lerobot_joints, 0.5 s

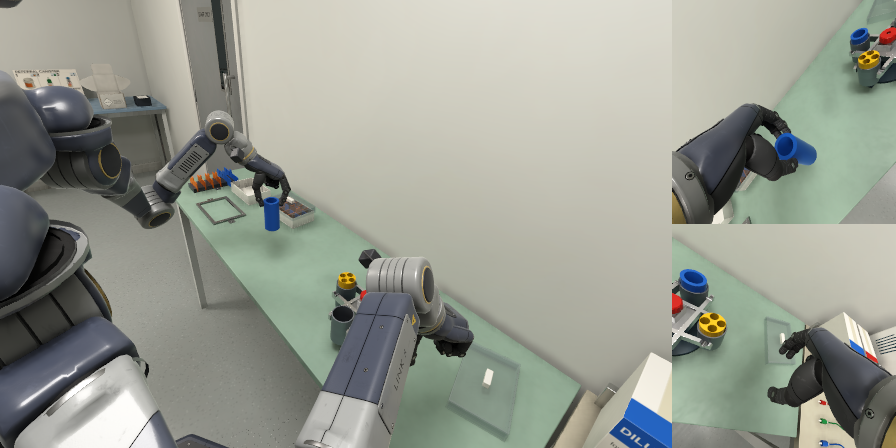R joints 59 73 -84 99 51 -69 41, 548 -252 193, 0 0 -100, 100 1 0, 56, tips 15 11 125, 24 82 125, 7 83 125, -10 40 66, -22 39 59. L joints 65 48 -51 114 48 -98 6, 460 303 242, 0 0 -100, -99 15 0, 36, tips 15 -19 124, 24 -71 126, 6 -71 126, -10 -43 56, -22 -42 51. Torso joints 642. Base. Camera 212 -481 657, 44 74 -51, 88 -48 5
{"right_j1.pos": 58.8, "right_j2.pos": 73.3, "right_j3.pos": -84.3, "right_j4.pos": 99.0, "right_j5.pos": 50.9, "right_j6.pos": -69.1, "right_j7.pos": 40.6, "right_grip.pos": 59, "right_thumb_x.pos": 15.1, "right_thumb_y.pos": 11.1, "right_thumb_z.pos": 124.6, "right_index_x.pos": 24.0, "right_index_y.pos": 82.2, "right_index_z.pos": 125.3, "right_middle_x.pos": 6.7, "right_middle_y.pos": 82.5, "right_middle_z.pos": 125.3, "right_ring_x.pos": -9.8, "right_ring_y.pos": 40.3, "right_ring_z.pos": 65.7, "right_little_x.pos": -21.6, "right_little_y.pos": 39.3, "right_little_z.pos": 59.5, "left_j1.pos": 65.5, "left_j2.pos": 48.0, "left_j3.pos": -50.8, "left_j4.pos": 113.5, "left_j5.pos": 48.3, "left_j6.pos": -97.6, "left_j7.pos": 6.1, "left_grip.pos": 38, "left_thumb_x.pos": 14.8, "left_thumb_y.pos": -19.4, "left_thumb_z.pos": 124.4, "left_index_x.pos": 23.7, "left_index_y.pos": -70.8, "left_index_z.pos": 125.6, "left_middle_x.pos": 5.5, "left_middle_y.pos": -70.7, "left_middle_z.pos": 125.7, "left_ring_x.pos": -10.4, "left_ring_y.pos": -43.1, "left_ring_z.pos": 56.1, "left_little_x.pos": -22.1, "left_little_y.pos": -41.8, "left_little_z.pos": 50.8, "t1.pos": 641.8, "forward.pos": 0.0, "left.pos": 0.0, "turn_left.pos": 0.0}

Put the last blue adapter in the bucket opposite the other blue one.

{"right_j1.pos": 58.9, "right_j2.pos": 73.4, "right_j3.pos": -84.2, "right_j4.pos": 99.0, "right_j5.pos": 51.0, "right_j6.pos": -69.1, "right_j7.pos": 40.6, "right_grip.pos": 59, "right_thumb_x.pos": 15.2, "right_thumb_y.pos": 10.6, "right_thumb_z.pos": 124.5, "right_index_x.pos": 24.0, "right_index_y.pos": 81.7, "right_index_z.pos": 125.3, "right_middle_x.pos": 6.7, "right_middle_y.pos": 82.7, "right_middle_z.pos": 125.3, "right_ring_x.pos": -9.8, "right_ring_y.pos": 40.4, "right_ring_z.pos": 65.5, "right_little_x.pos": -21.4, "right_little_y.pos": 39.2, "right_little_z.pos": 59.5, "left_j1.pos": 47.5, "left_j2.pos": 50.9, "left_j3.pos": -55.3, "left_j4.pos": 114.2, "left_j5.pos": 44.5, "left_j6.pos": -96.4, "left_j7.pos": 17.0, "left_grip.pos": 22, "left_thumb_x.pos": 15.8, "left_thumb_y.pos": -38.5, "left_thumb_z.pos": 120.4, "left_index_x.pos": 22.3, "left_index_y.pos": -61.6, "left_index_z.pos": 123.6, "left_middle_x.pos": 5.6, "left_middle_y.pos": -60.7, "left_middle_z.pos": 122.7, "left_ring_x.pos": -10.2, "left_ring_y.pos": -43.1, "left_ring_z.pos": 56.0, "left_little_x.pos": -21.6, "left_little_y.pos": -41.4, "left_little_z.pos": 50.6, "t1.pos": 641.3, "forward.pos": 0.0, "left.pos": 0.1, "turn_left.pos": 0.0}
